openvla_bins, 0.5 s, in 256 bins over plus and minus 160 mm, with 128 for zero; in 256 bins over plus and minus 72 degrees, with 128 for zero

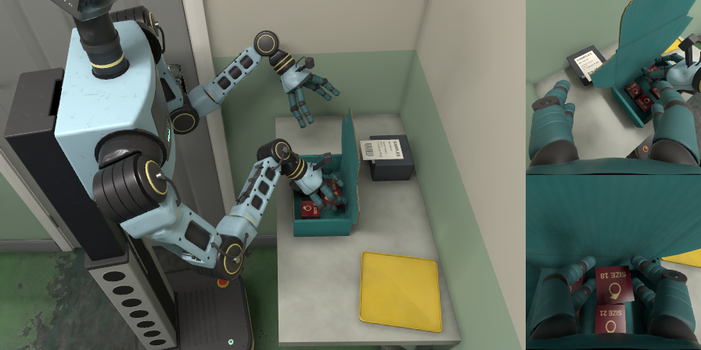R 197 54 1200, 76 47 44, -2 69 -72, 45, tips 19 -31 131, 19 31 131, -19 32 131, -19 -31 131. L 153 -186 1225, 65 74 18, -59 64 -49, 112, tips 19 66 131, 19 -66 131, -19 -66 131, -19 66 131. Base. Camera 1051, -5 -63 -77

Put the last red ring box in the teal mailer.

130 144 149 128 128 128 149 128 120 128 128 136 128 128 138 130 128 118 130 128 128 128 128 128 128 255 128 128 128 128 128 128 128 128 128 128 128 128 128 128 128
